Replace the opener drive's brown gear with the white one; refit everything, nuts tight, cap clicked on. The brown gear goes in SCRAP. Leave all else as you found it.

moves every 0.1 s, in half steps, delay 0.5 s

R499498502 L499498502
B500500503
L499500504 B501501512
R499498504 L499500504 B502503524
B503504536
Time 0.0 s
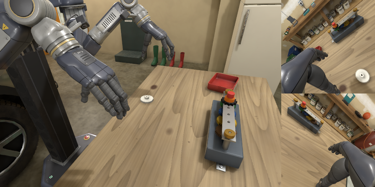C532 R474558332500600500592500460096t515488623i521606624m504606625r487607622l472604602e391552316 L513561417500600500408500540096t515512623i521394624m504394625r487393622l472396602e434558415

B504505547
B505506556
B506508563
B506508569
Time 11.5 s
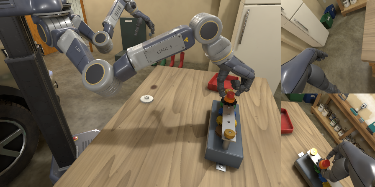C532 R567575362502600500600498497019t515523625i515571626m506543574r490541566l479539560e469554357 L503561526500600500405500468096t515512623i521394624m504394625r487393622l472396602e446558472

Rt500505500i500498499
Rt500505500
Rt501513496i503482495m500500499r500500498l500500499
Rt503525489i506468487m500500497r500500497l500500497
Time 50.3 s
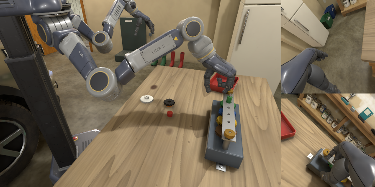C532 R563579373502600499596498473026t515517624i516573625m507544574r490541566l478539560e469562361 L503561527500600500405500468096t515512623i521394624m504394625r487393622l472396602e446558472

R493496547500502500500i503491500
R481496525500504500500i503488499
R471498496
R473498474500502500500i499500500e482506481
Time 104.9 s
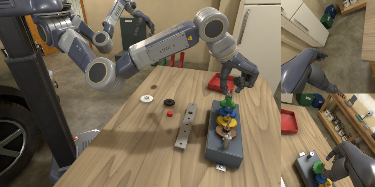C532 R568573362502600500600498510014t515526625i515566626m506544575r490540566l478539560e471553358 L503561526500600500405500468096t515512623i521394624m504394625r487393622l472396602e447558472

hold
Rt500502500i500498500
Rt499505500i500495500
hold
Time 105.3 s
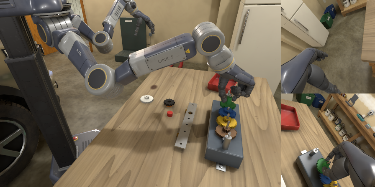C532 R568580362502600501599498510007t515531624i516561625m506544573r490540565l479539559e469558359 L503561526500600500405500468096t515512623i521394624m504394625r487393622l472396602e447558472

Rt500504500i501495500
Rt500504500i500495500
Rt500502500i500497500
Rt501504498i501495498r500500499l500500499
Rt501510496i502490496m500500497r500500497l501500497
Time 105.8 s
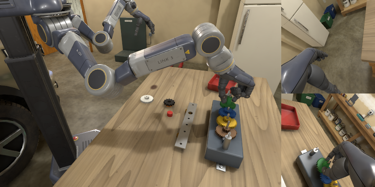C532 R568580362502600501599498510007t515531624i515563625m506544574r490540566l479539560e469558359 L503561526500600500405500468096t515512623i521394624m504394625r487393622l472396602e447558472

Rt502514495i503486494
Ri502487495m500500497r500500497
Rm500500497r500500497l501500497
Rm500500497
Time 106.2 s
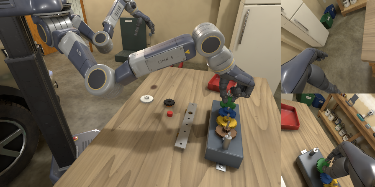C532 R568580362502600501599498510003t515534625i516559626m506544574r490540566l479539560e469558359 L503561526500600500405500468096t515512623i521394624m504394625r487393622l472396602e447558472

Rm500500497r500500497
R497496503m500500497r500500497l500500498
R497486503
R496472502m500500497r500501497l500501498
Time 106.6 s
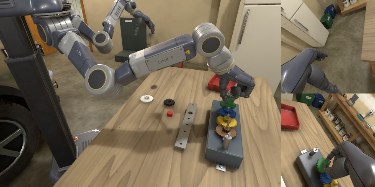C532 R568580362502600501599498510001t515535624i517558625m506544571r490540563l479539557e469558359 L503561526500600500405500468096t515512623i521394624m504394625r487393622l472396602e447558472

R496460502
R497454503m500500497l500501498
R497450503
R497448503m500501498r499501499l500501499
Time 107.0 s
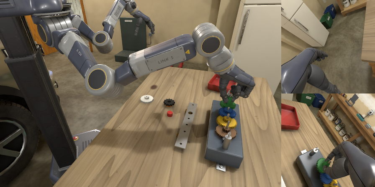C532 R568580362502600501599498510001t515535624i516558625m506544568r490540560l479539554e469558359 L503561526500600500405500468096t515512623i521394624m504394625r487393622l472396602e447558472

R503452521
R511460542
R520490565r500501499l500501500e525484519
R526522583
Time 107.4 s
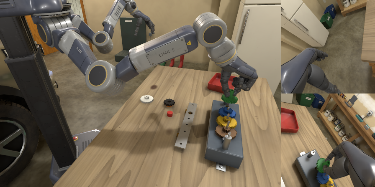C532 R568573362502600500599498510001t515535624i516558625m506544565r490541557l479540552e471554359 L503561526500600500405500468096t515512623i521394624m504394625r487393622l472396602e447558472

R528544590
R527552587
R524562576
R519574564
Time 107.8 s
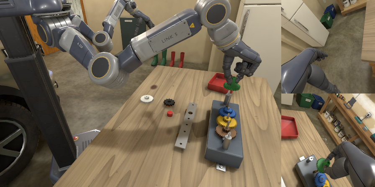C532 R570564366502600501599498510002t515535624i516558625m506545563r490542557l478541551e474549360 L503561526500600500405500468096t515512623i521394624m504394625r487393622l472396602e447558472

R512588545
R506594527
R501580511e491530511
R497558503
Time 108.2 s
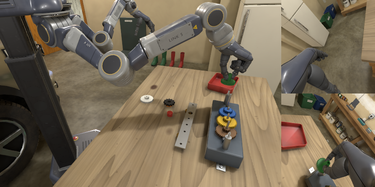C532 R576572384502600500599498510002t515535624i516558625m506545563r490542556l478542551e479552367 L503561527500600500405500468096t515512623i521394624m504394625r487393622l472396602e446558472

R496536499
R497522500
R499510502
hold
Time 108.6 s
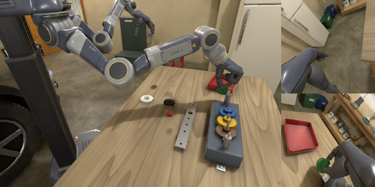C532 R579590395502600500599498510002t515535624i516558625m506545563r490542556l478542551e479560373 L503561526500600500405500468096t515512623i521394624m504394625r487393622l472396602e446558472

hold
Rt502511497i502489497
Rt501505499i501496499
Rt500499500i500501500
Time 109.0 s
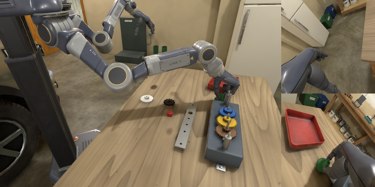C532 R580600395502600500599498510002t515535624i516558625m506545563r490542556l478542551e477564374 L503561526500600500405500468096t515512623i521394624m504394625r487393622l472396602e446558472

Rt500498500i499502500
Rt500497500i499503500
Rt500496500i499503500
hold
Ri500503500m500498503r500500503l501498502
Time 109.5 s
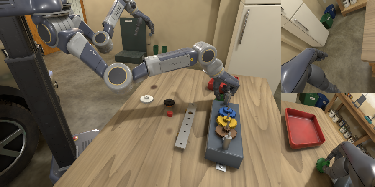C532 R580601395502600501599498510002t515535624i516558625m506545563r490542556l478542551e477564374 L503561526500600500405500468096t515512623i521394624m504394625r487393622l472396602e446558472

Rt500498500m500499504r500499504l500499503
Ri500502500m500499508r500498507l501498506
Rr500499504
Rm500500503r500500504l500499502
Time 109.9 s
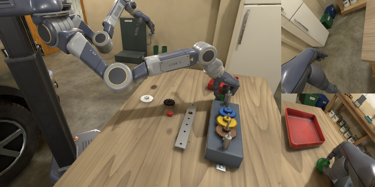C532 R580601395502600500599498510007t515532624i516561625m506545563r490542556l478542551e477564374 L503561526500600500405500468096t515512623i521394624m504394625r487393622l472396602e446558472

R496494502m500500502r500500502l500500502
R496482502m500500502r500500502
R497468500r500500502
R497444500m500500502l501500501
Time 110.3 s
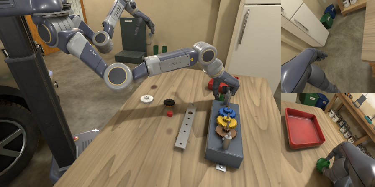C532 R580601395502600500599498510010t515529624i516564625m506544567r490541560l478540554e477564374 L503561526500600500405500468096t515512623i521394624m504394625r487393622l472396602e446558472

R497420500m500500502r500499501
R492404491l500500501
R487402478t500498500i499502500
R482418460500510500500e503460476
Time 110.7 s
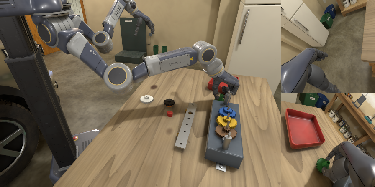C532 R579599395502600500599498510011t515529624i516565626m507543572r490541564l478539558e478564374 L503561526500600500405500468096t515512623i521394624m504394625r487393622l472396602e446558472

R478442449500522500500
R473462434500530500500
R468476421499534502500
R464484410499536502500
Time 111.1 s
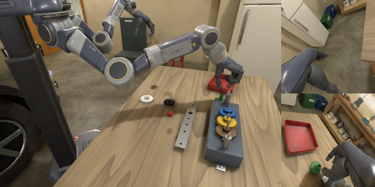C532 R579584394502600501599498510011t515529624i516565625m507543574r490540566l479539559e480558372 L503561527500600500405500468096t515512623i521394624m504394625r487393622l472396602e446558472

R462488406500536500500
R466492417500536500500
R471500433498536499500e481498479
R478526449497524500500
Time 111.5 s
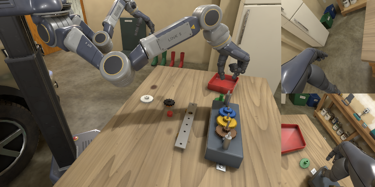C532 R575571383503600500600498496014t514527624i515567626m507543574r490540566l478539559e478552366 L503561526500600500405500468096t515512623i521394624m504394625r487393622l472396602e446558472

R483554461
R488562477
R494554492
R497538500
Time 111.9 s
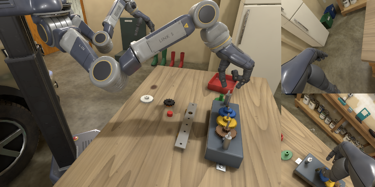C532 R568568363502600500595498469014t514527624i515567626m507543574r490540566l478539559e473553360 L503561526500600500405500468096t515512623i521394624m504394625r487393622l472396602e446558472

R497522503
R497508503
hold
hold
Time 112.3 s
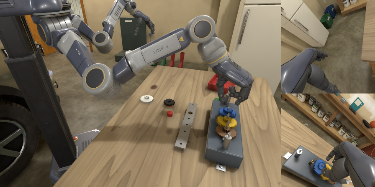C532 R564578354502600499591498459014t514527624i515567626m507543574r490540566l478539559e467558358 L503561526500600500405500468096t515512623i521394624m504394625r487393622l472396602e446558472

Rt500502500i500497500
Rt501505500i501494500
hold
Rt500501500i500497499
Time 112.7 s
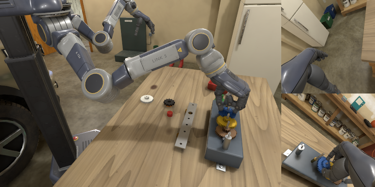C532 R564584354502600498591498459014t514527624i515567626m507543574r490540566l478539559e466561358 L503561527500600500405500468096t515512623i521394624m504394625r487393622l472396602e446558472

Rt501504499i501494498m500500498r500500499l501500499
Rt501507498i501491497m500500497r500500497l501500497
Ri501492498
Rt500508498i501491498m500500497r500500497
Rm500500497r500500497l501500498
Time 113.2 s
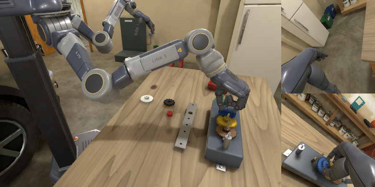C532 R564584354502600498591498459009t515529624i515564626m507543574r490540566l478539559e466561358 L503561526500600500405500468096t515512623i521394624m504394625r487393622l472396602e446558472

Rt500507498m500500497l501501498
Rm500500497r500500497l500500498
Rm500500497r500500497l500500498
R497486500
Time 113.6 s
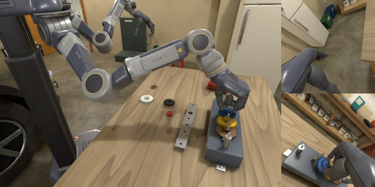C532 R564584354502600498591498459008t515530624i515563625m507544572r490540563l479539557e466561358 L503561526500600500405500468096t515512623i521394624m504394625r487393622l472396602e446558472

R497472500m500500497r500501498l500501498
R497458503
R497450503m500500497r500501498l500501498
R496448502e512468492
R497446500
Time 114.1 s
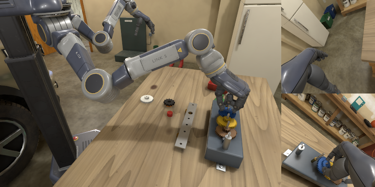C532 R564584354502600498591498459008t515530624i515563626m507544568r490540560l479540554e466561358 L503561526500600500405500468096t515512623i521394624m504394625r487393622l472396602e446558472

R496444502t501507498m500501499r499502499l500501499
R496444507
R491470535
R482502569
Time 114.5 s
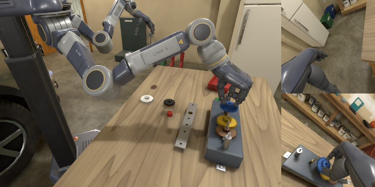C532 R564577354502600498591498459008t515530624i515563626m507544565r490541558l479541552e468558358 L503561526500600500405500468096t515512623i521394624m504394625r487393622l472396602e446558472

R479532588e500534516
R478548592e497540519
R479556591e497544524
R479558591e499542528
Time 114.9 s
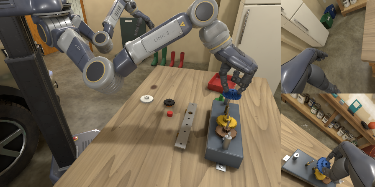C532 R564565355502600498591498459009t515530624i515562626m507545563r490542556l478542551e470551357 L503561526500600500405500468096t515512623i521394624m504394625r487393622l472396602e446558472

R478558592e501540530
R478558592502500501500e502538531
R479564585e498538533
R482570572e494538532
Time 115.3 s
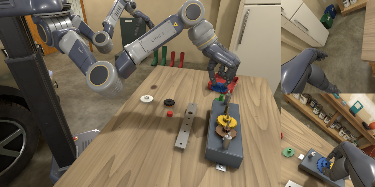C532 R561571371502600498591497459009t515530624i515562626m507545563r490542556l478542551e470557360 L503561527500600500405500468096t515512623i521394624m504394625r487393622l472396602e447558472

R488568548e489534522
R493558523
R498540506
R497524500501500498500
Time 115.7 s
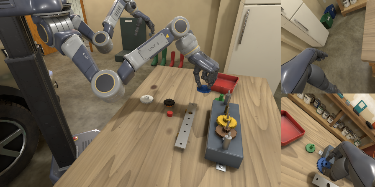C532 R556584391502600499591498459009t515530624i515562626m507545563r490542556l478542551e470567366 L503561526500600500405500468096t515512623i521394624m504394625r487393622l472396602e447558472

R497512500
hold
hold
Rt501507499i501493498
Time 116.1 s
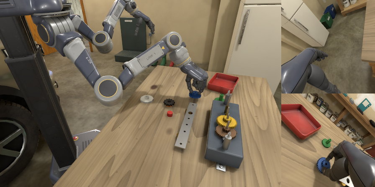C532 R554598402501600499591498459009t515530624i515562626m507545563r490542556l478542551e467574371 L503561527500600500405500468096t515512623i521394624m504394625r487393622l472396602e446558472

Rt500503499i500497499
Rt500499500i500501500
Rt500498500i500502500
Rt500497500i500502500
